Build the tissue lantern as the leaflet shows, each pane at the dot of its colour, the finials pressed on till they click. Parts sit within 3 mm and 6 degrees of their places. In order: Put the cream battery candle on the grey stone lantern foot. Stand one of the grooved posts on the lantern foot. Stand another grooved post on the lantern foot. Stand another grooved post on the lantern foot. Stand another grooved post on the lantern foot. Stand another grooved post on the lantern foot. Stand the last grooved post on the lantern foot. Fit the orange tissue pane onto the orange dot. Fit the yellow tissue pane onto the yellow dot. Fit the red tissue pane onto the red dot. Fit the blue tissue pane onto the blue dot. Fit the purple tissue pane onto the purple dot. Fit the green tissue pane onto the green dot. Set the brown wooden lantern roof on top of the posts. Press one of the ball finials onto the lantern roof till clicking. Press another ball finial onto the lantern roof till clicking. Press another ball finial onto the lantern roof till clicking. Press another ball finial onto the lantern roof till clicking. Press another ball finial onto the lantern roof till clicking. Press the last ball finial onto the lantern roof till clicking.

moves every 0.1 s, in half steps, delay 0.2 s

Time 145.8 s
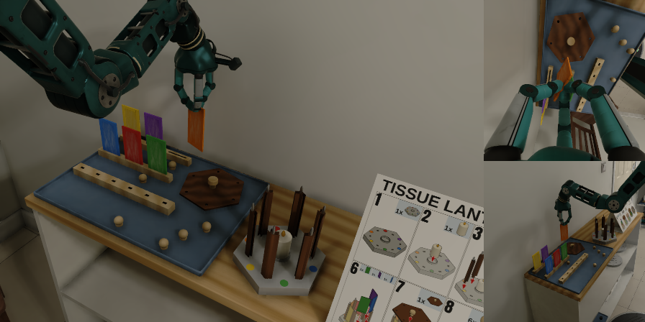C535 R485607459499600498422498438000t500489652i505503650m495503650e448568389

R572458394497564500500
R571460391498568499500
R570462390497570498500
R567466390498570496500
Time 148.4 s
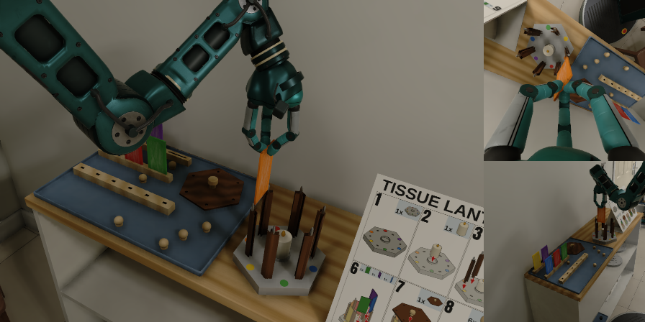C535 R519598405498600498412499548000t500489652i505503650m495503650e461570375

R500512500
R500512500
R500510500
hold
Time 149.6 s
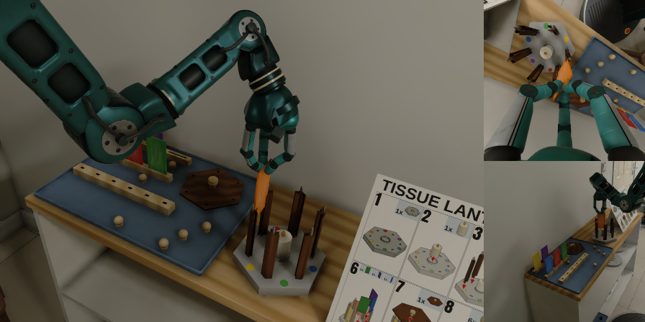C535 R519612405498600498412499548000t500489652i505503650m495503650e457572372

R500566500
R500554500t500526483i472484476m528484475
R500538500t500510495i489494493m511494493
R500524500t500499500i501500500m499500500
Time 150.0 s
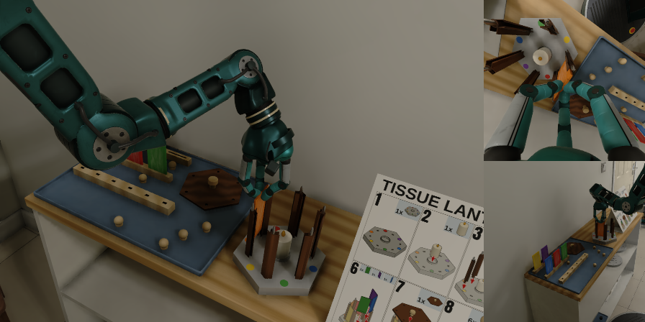C535 R519627405498600498412499548000t500489652i505503650m495503651e456573371

R500510500t500499500
Rt500499500i501501500m499501500
Rt500499499i501501499m499501499
Rt500495499i505503500m494503500
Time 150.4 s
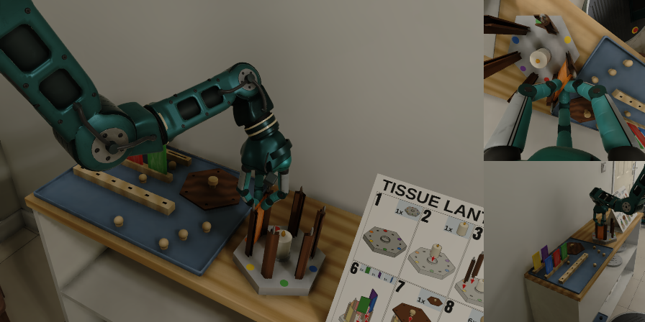C535 R519630405499600498412500548005t500486653i507504651m492504651e455574370

Rt500494499i507504501m492505500
Ri508504502m492505501
Rt500499500m495503501
R500490500m498501501
R500472500
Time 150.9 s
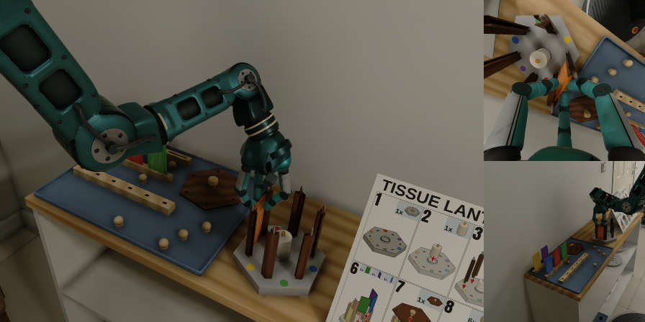C535 R519630405499600498412499548019t500480652i514508652m485509651e455574370

R502450494500502500500
R507434485498504499500
R515434474498508499500t500499500i502501500m499501500
R523442460499512502500
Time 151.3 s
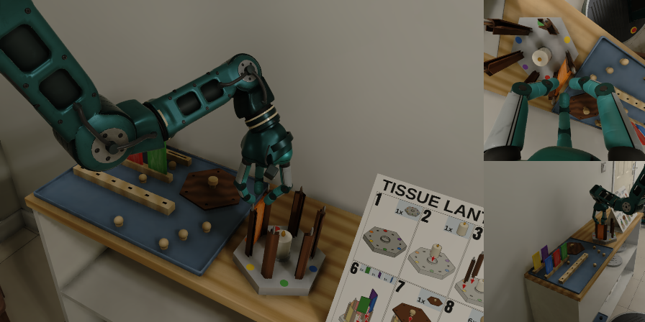C535 R519622404499600498413500548021t500481652i516509652m484509652e456574370

R526456457500514503500
R521470466502510501500
R513484480500506500500
hold
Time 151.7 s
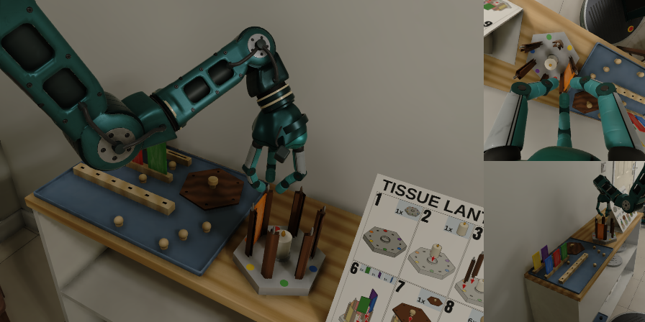C535 R523612397498600498416499555023t500480652i517510652m483510652e459573370

R500498500
hold
hold
B500500502
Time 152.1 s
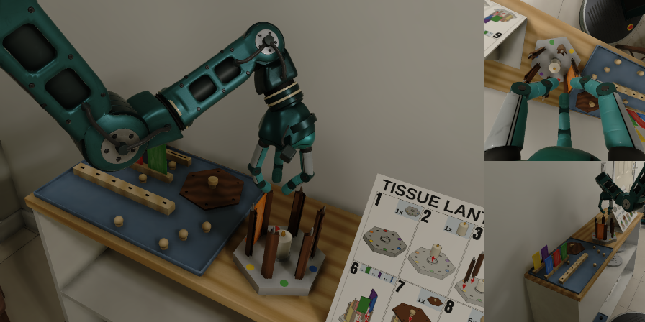C535 R525609395498600499418499557023t500480652i518510652m483510652e460572369

B500500508
B500500518
B500500528
B500500538
